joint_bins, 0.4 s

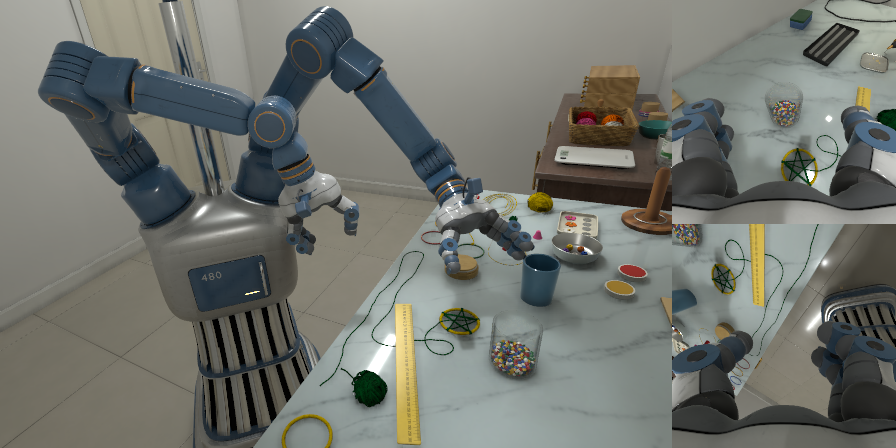R joints -15 56 41 89 131 -53 3, 429 204 204, 8 30 -95, -32 -90 -31, 59, tips 0 -42 116, 15 40 117, -15 40 117. L joints -6 45 -60 109 -54 -56 133, 551 450 168, 87 2 -50, 2 -100 0, 110, tips 0 67 116, 16 -66 118, -15 -66 118. Torso joints 118. Camera 1076 70 555, -87 20 -45, 27 96 -8

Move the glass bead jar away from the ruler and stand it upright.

128 128 128 128 128 128 128 134 128 128 128 128 128 128 128 128 128 122 119 123 134 121 131 130 246 128 128 128 128 128 128 128 128 128 127
